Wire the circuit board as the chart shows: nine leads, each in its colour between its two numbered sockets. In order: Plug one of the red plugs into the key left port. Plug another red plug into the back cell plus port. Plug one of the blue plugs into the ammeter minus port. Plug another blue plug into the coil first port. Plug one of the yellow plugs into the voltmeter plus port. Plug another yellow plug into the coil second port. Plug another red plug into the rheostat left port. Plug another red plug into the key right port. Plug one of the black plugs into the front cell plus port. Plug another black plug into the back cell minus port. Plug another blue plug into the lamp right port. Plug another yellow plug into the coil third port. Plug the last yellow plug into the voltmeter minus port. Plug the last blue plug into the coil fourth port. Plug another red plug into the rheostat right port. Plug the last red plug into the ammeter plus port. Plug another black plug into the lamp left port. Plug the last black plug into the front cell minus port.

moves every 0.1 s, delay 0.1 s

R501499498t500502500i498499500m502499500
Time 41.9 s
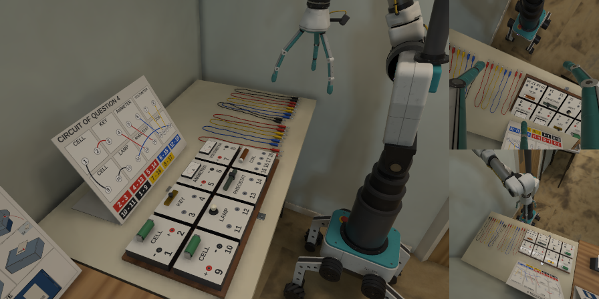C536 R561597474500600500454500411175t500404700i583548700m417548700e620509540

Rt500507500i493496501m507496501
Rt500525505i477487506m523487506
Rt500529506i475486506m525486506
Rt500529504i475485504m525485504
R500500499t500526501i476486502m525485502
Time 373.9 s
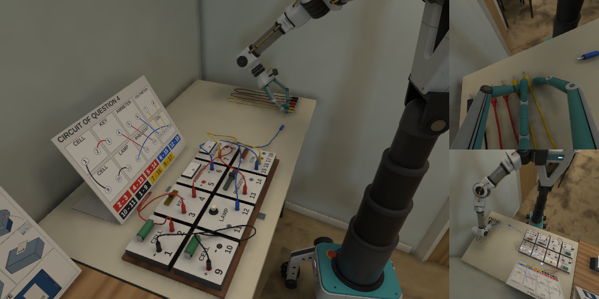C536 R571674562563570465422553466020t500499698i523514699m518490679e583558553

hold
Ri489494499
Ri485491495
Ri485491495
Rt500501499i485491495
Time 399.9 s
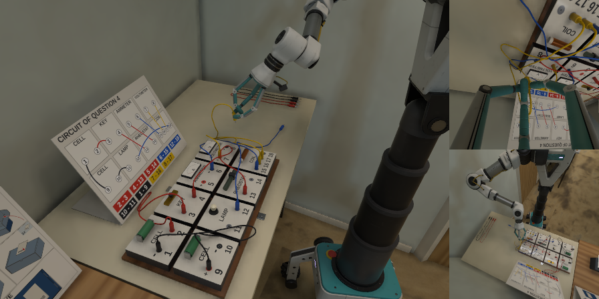C536 R505637486439579499458466416014t500499697i513512697m518489678e592554560

R492542483495502512500e502535486
R497537492
R500530496
R500519499
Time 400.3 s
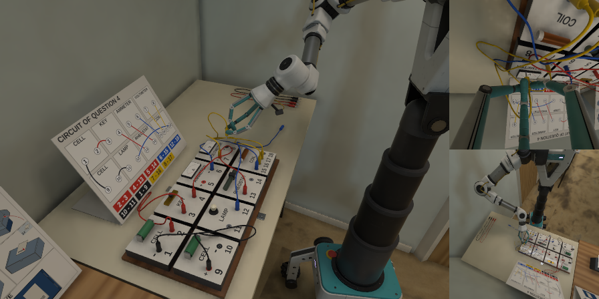C536 R501650480429571496461456419014t500499697i513512697m518489678e592564555

R501509499
hold
hold
hold
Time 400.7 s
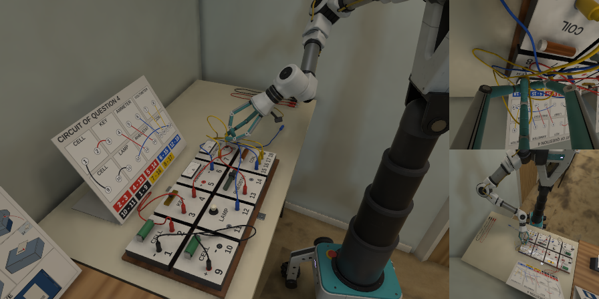C536 R501653480429570496461456419014t500499697i513512697m518489678e592566555

R501500500499500499500
R501501500498500499500
R501501501498500499500
R501501500498500499500
R501501500
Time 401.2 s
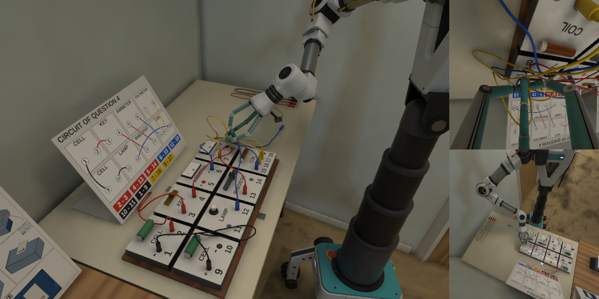C536 R501654480430571495461455420014t500499697i513512697m518489678e593565555

R501502499
R501503499
R501504499
R501504499
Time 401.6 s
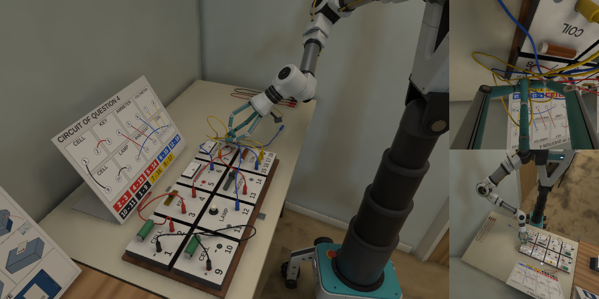C536 R502655480430571494460454420014t500499697i513512697m518489678e593566555

R501504499
R501506499
R502508500
R502508500
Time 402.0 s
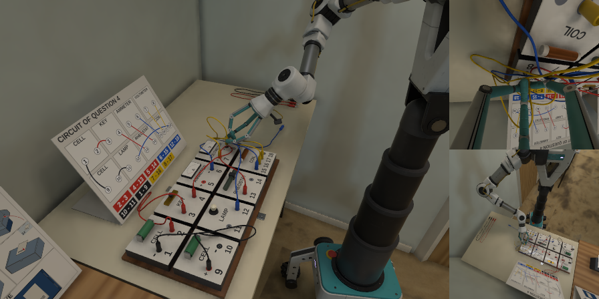C536 R501657480430571494460454420014t500500696i513514697m518489678e593567555

hold
R501505499
R501503499
hold
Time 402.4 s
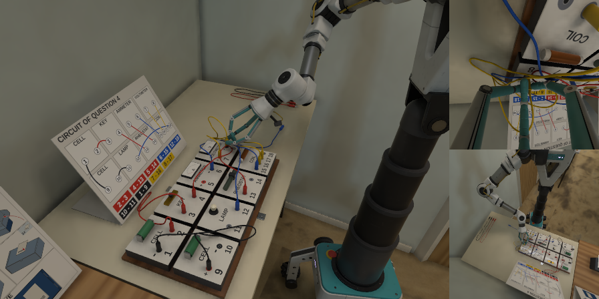C536 R502658481430571494460454420014t500500696i512515697m518490678e594567554

hold
hold
hold
Rt500498502i499497499
Rt500496503i509505500
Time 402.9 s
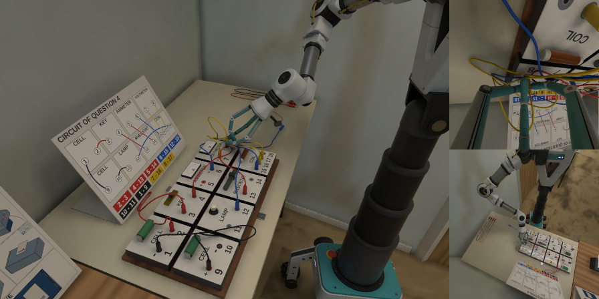C536 R502658481430571494461454420014t500500696i512515697m518490678e594567554

Rt500495504i508505499
Ri509505499
Rt500501499i503499501
Rt500503497i501495502
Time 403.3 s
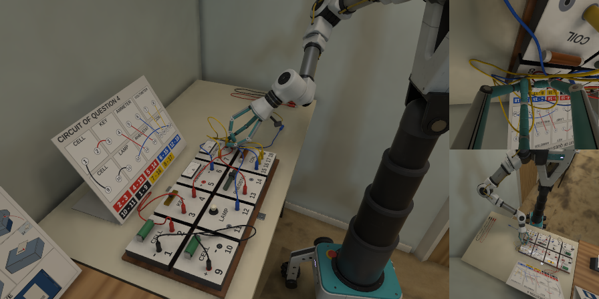C536 R502659481430571494460454420024t500495700i521520696m518489678e594567554

Rt500503498i499494503
hold
Ri499498501
hold
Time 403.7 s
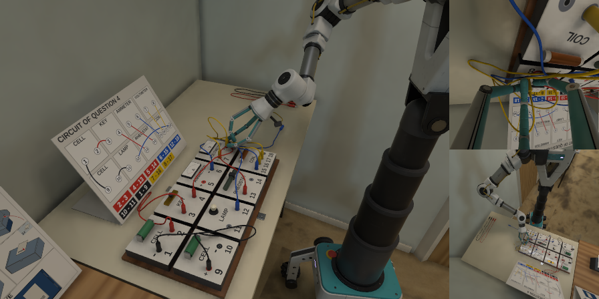C536 R502659481430571494460454420019t500498698i521514699m518489678e594567554

Ri500499500
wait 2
R500496500496500499500
R499494501492500498500
R498491502489500498500
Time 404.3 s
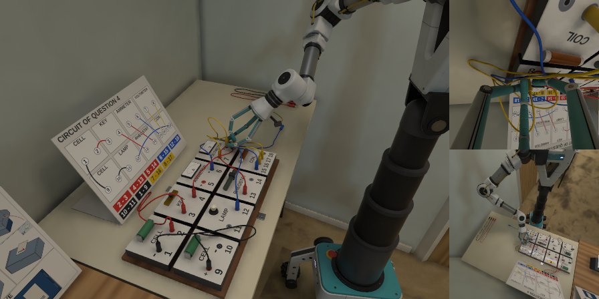C536 R502659481430571493460453421019t500498698i521513699m518489678e594567555

R498490501488500498500
R498491500487500498500
R499493498488499497500i500499500
R500496499491499498500
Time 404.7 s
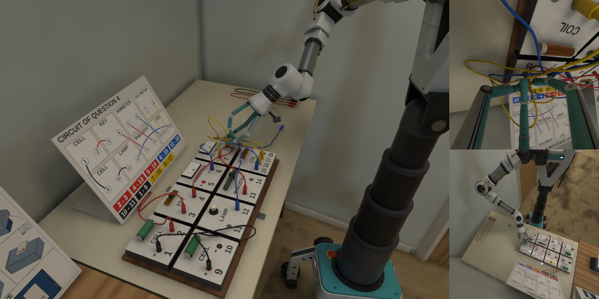C536 R501656481432571483459444428019t500498698i521513699m518489678e598564558

hold
R501498499498500500500t500501499
hold
hold
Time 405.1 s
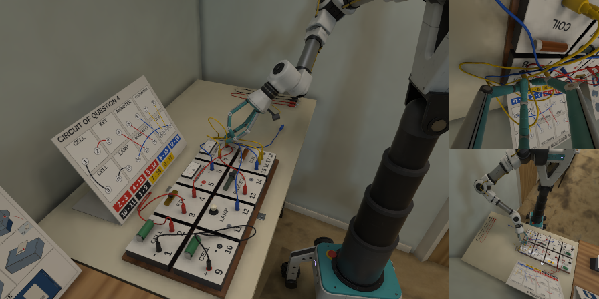C536 R501656480433571479458440431018t500499697i521512699m518489678e599563559

hold
Rt500499500
Ri496498500
Ri488493496
Ri488493496
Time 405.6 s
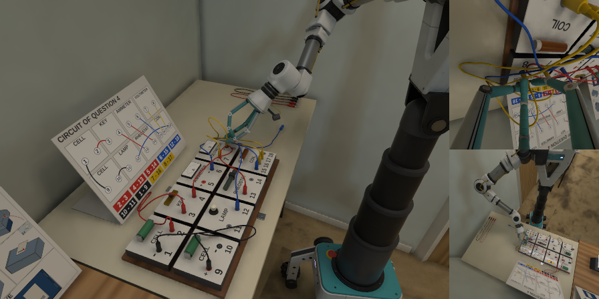C536 R501656480433571479458440431015t500498697i517510699m518489678e599563559

Rt500500501i489493496
Rt500501501i489492496
Rt500502501
hold
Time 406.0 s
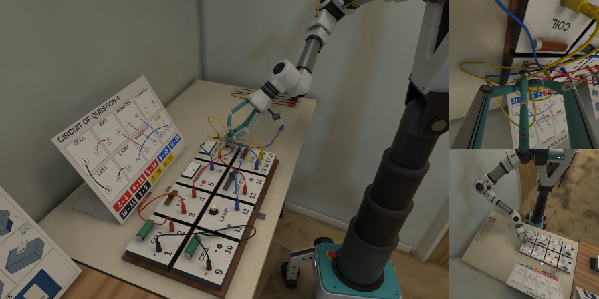C536 R501655480433571479458440431013t500498698i513508697m518489678e599563559

Rt500503499
R501500498
Rt500501498
hold
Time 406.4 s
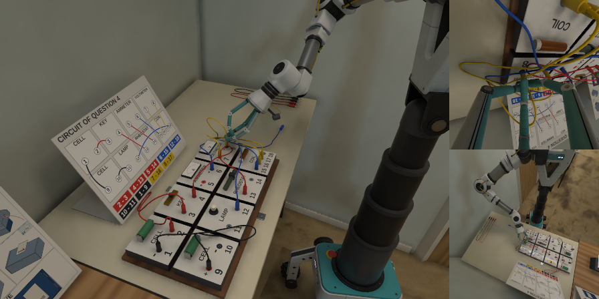C536 R501655480433571479458440431012t500500697i513507697m518489678e599563559

hold
hold
R500501499t500499501
R500503499e498499500
R500505499t500498502
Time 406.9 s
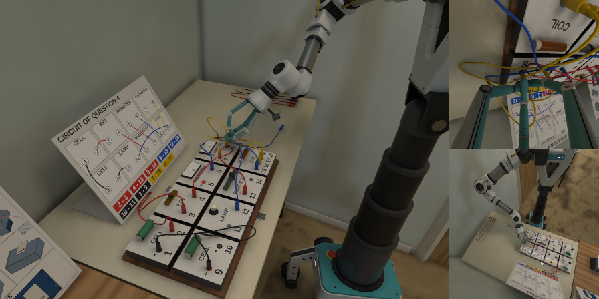C536 R501655480433571479458440431012t500499697i513507697m518489678e599563559

R501507499t500497503
R501508499
R502509499t500494503
R502510499
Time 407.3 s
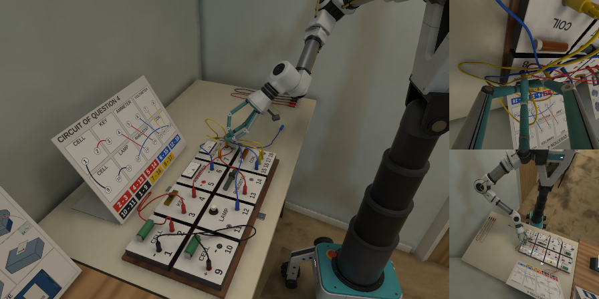C536 R501656480433571479459440431013t500502697i513509697m519490678e598563559

R502511499
R502512498
R502510498
R502510498
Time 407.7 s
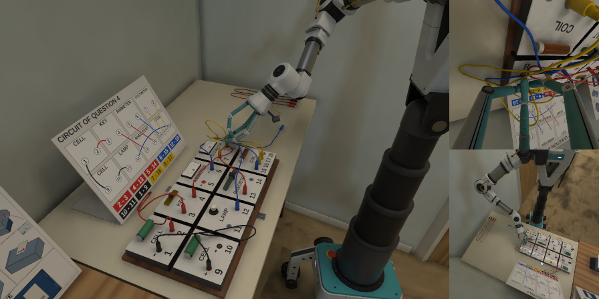C536 R501657480432570479459440432013t500502697i513509697m519490678e599564558

R502509498
R501506498t500495501
R501502498t500491501
R500499498t500487502
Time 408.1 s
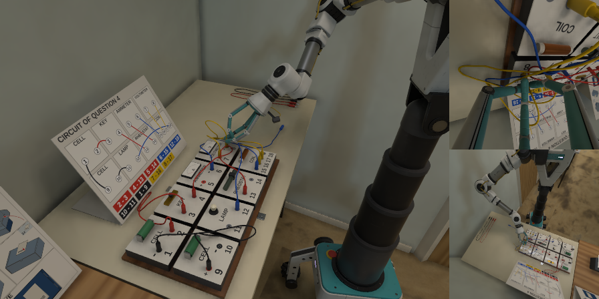C536 R501658480432570478459440432014t500503696i513510697m519490678e599564558

R500496498t500485504
Rt500484505
R501498500t500487506
hold
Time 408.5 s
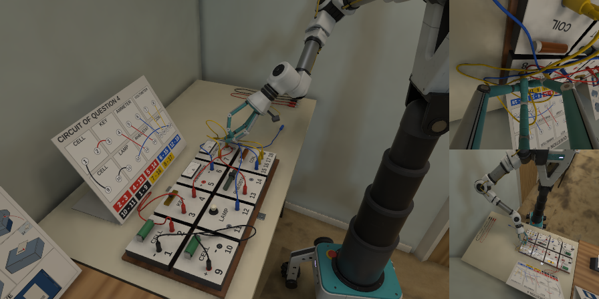C536 R501656480433571478459440432014t500494698i513505697m518489678e598563558

hold
Rt500513496
R500498501
Rt500514495i513507499
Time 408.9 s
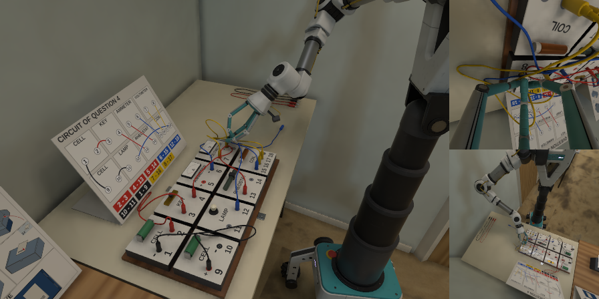C536 R501657480433571478458440431016t500490701i510506696m518489678e598564558

Rt500518492i511505497
Rt500520491i510503496
Rt500508496i509505500
Rt500498502i504503504
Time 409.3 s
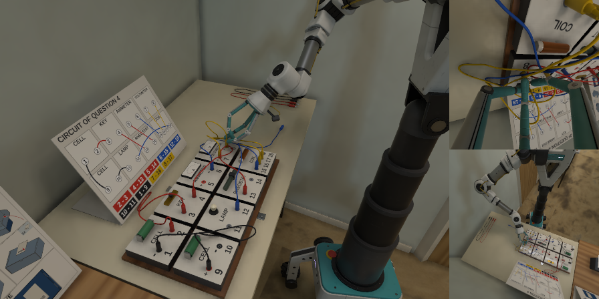C536 R501657480433571479458440431021t500506694i522511693m519492678e598563559

Rt500494503i499501505
Rt500494503i497499504
hold
Rt500497501
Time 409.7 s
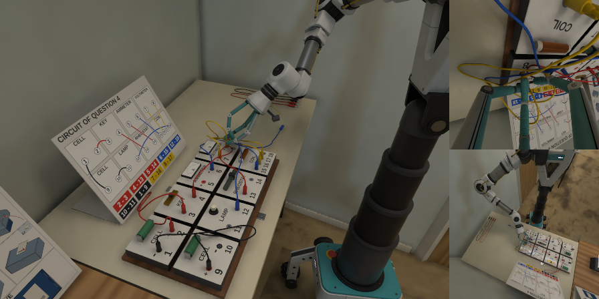C536 R501657480433571479458440431020t500499697i524513699m518490678e598563558

Rt500499500
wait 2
R507493501
R513485504
R518472506502499498500
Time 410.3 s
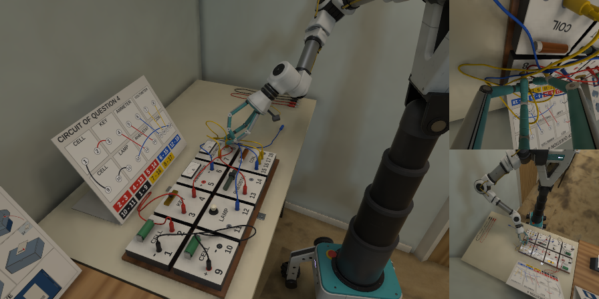C536 R502655480433571479458440431020t500498698i523513699m518490678e600563559

R518461508504497495500
R514454507507495491500e499456516
R512455506510492486500
R512460508513491483500
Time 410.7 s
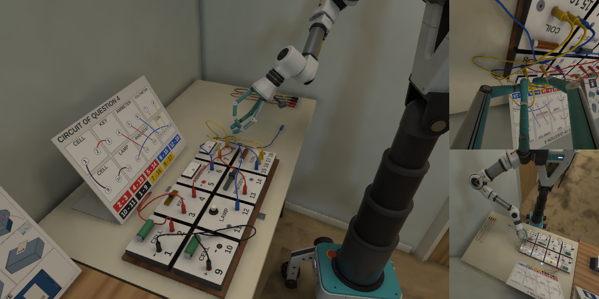C536 R507643483439577480457447426020t500498698i523513699m518490678e600551564

R516467510514490481500
R519475512514489481500
R522482514514489481500
R522489515514489481500
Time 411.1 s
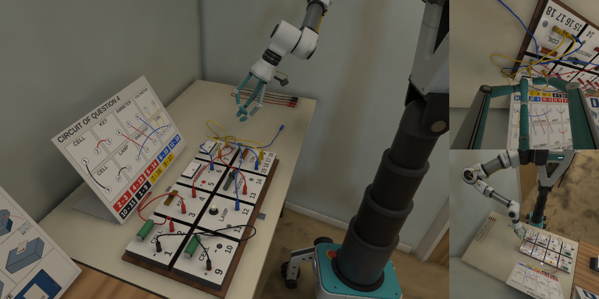C536 R513635488458590487458468415020t500498697i523513699m518490678e596539565

R522493515515489481500
R521497515515490481500
R520500514515490481500
R519504513514490481500e473485487
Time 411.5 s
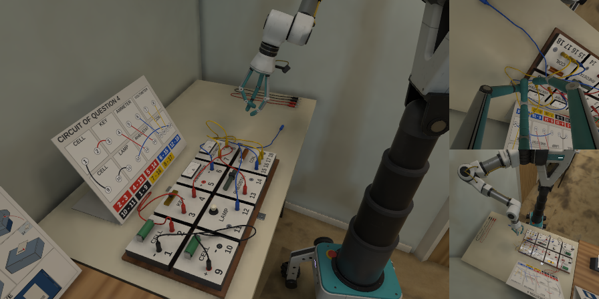C536 R521635494478598497464489407020t500498697i523513699m518490678e590533563

R518507513514490481500
R518509512514489481500
R517512512515489481500
R517514510515489481500
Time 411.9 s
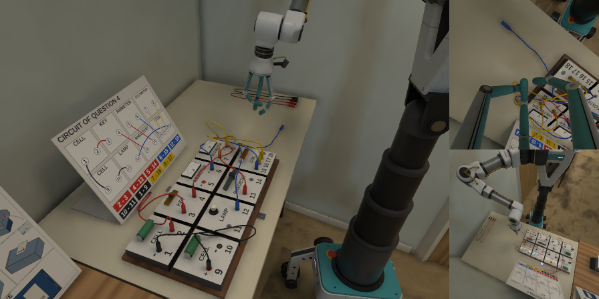C536 R528638499498599511475510404020t500498697i523513699m518490678e580529558

R516516510515490482500
R515518510514490482500
R514520509514490482500
R514522509514490482500
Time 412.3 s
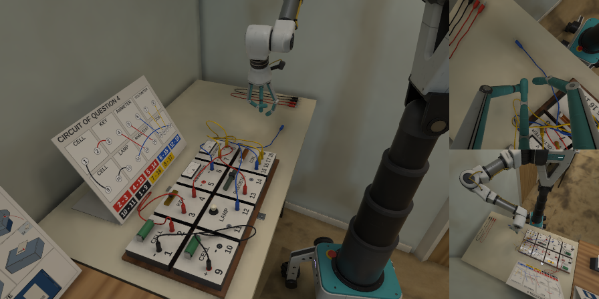C536 R534643504516595526490528405020t500498697i523513699m518490678e569531550

R515525508514490482500
R515526508514490482500e468518463
R516528509514489482500
R516530510514489482500
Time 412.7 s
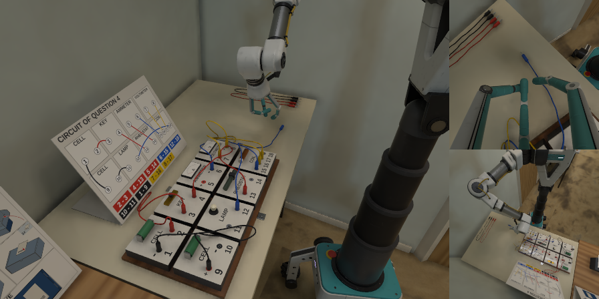C536 R540651508531585543508542410020t500499697i523513699m518490678e559536539

R517533511514489483500
R518536512512491486500
R519537513509493489500e495538478
R516534513e505536492
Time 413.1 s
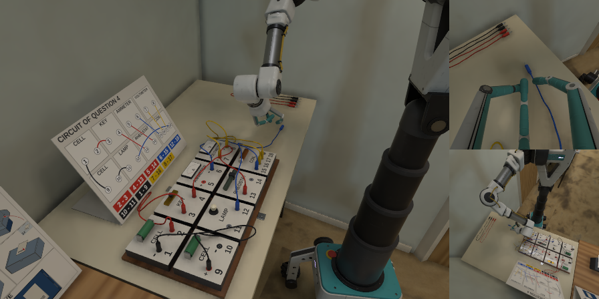C536 R545662513539572557525551418020t500499697i523513699m518490678e553546528

R513529511503498497500e509530499
R508518507
R504509504
hold
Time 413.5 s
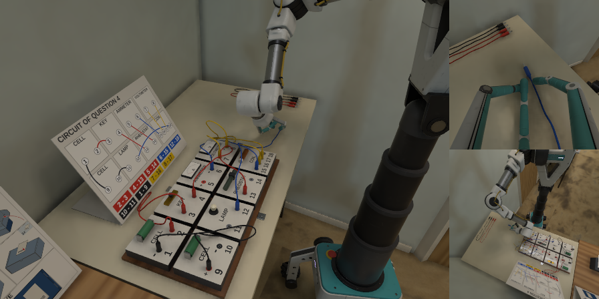C536 R549669516540570559528552420020t500499697i523513699m518490678e555554528

hold
R501499499
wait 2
R506501505
R512504511
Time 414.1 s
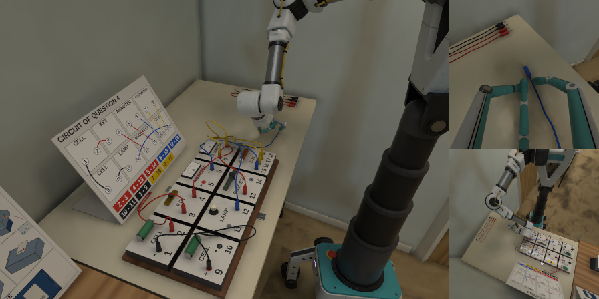C536 R549669516540570559528552420020t500499697i523513699m518490678e555554528

R517509517e516508518
R518511518499499501500e520513520
R514511515e518512517
R510509511e513510511
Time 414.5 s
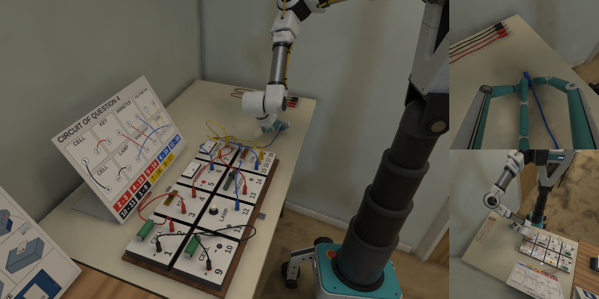C536 R554673522539570559528552419020t500499697i523513699m518490678e561557533

R505506506
hold
hold
hold
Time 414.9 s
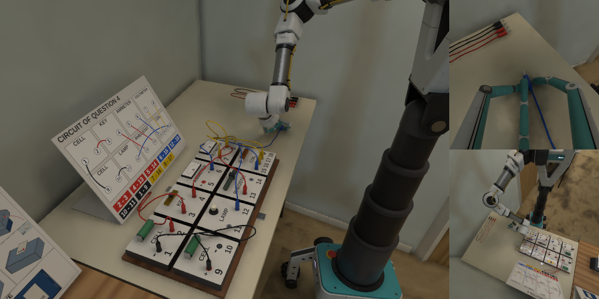C536 R555674523539571559528552419020t500498697i523513699m518490678e562558535

Ri489494499
Ri485492495
Rt500500501i485492495
Rt500501501i485492495
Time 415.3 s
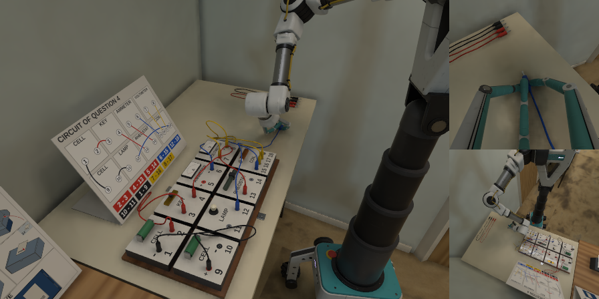C536 R555674523539571559528552419016t500497698i516509698m518490678e562558535

Rt500503500i485492494
Rt500507498i485493494
Rt500510496
Rt500513495
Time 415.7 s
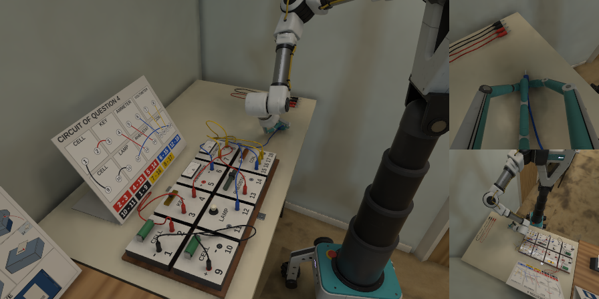C536 R555674523539571559528552419015t500496699i514509697m518490678e562558535

Rt500514494
Rt500515493
hold
hold
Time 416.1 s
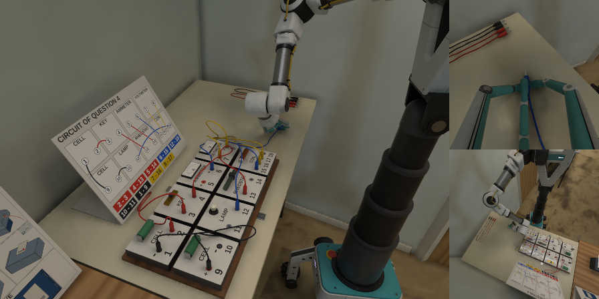C536 R555674523539570559528552419014t500499697i515510697m518490678e562558535

R501500498500500500500
hold
R501495497
R500486496
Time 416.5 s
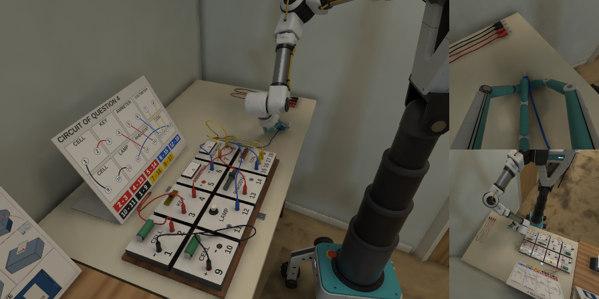C536 R555674523539570559529552420014t500500696i516511697m518490678e562558535

R498473492498500501500
R496460487495499502500
R494454481490498503500
R492453477484496505500
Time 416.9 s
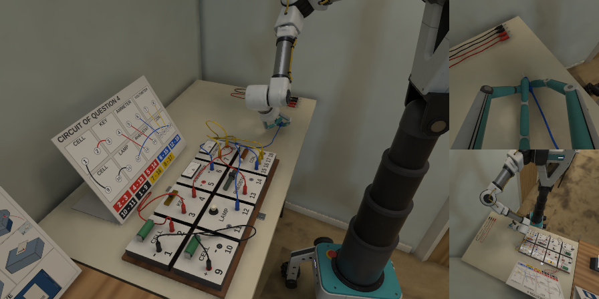C536 R553665520537574556528549417016t500502696i516512698m519490678e563552539

R492456477480495506500e521464534
R493459479478494507500
R494463480477494508500
R494466481477494508500
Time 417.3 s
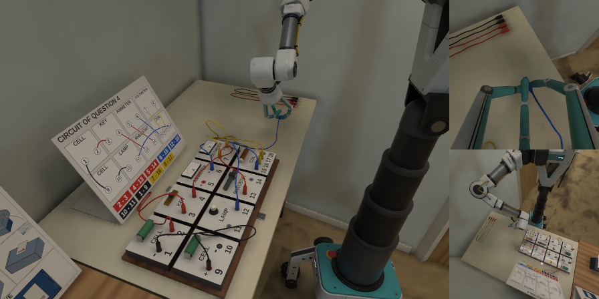C536 R550652512528587540531531410016t500502696i516512698m519490678e571541550

R493468481477494508500
R493470481477494507500
R493472481476495507500
R492474480476495507500
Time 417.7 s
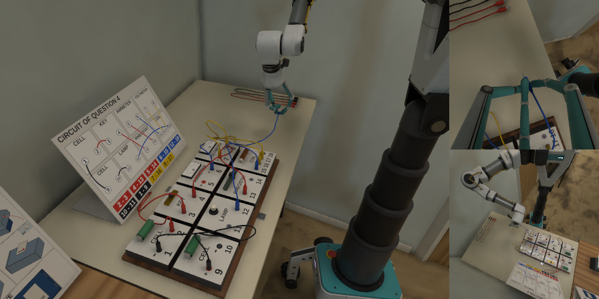C536 R547644505518597518535511407016t500502696i516512698m519490678e583535559

R492477479476495508500
R492479478477494508500
R491482477477494508500
R491485476477494508500
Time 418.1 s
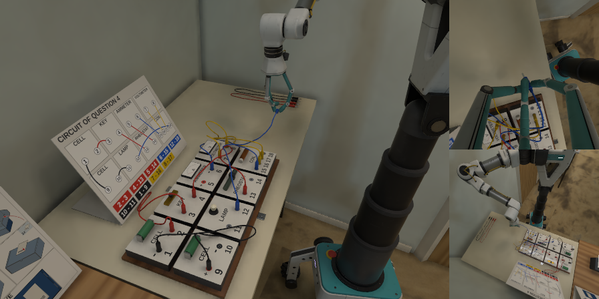C536 R544637497509599493541490409016t500502696i516512698m519490678e594533565

R490488475476494508500e527495511
R489491474476494508500
R488495472476494508500
R487499471476495508500
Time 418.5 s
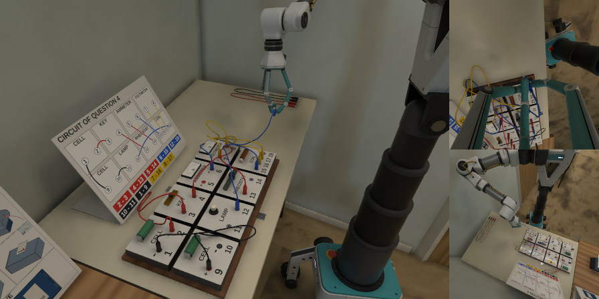C536 R539634487502595468548471417016t500502696i516512698m519490678e601532568

R487503469476495508500
R487508468477495508500
R488516469477494508500
R489527472477494508500
